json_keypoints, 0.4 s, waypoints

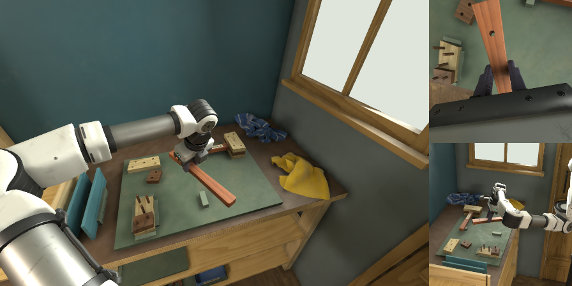R 706 -88 154, 28 14 -95, 43 -90 0, 28. Base. Camera 252 -27 594, 76 -24 -61, -30 -95 0
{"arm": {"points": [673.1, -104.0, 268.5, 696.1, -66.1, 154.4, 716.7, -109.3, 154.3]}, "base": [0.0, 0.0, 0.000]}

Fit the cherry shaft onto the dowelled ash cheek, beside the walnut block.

{"arm": {"points": [664.3, -70.0, 264.2, 679.0, -34.1, 150.3, 694.8, -46.4, 150.2]}, "base": [-0.1, 0.1, 0.000]}
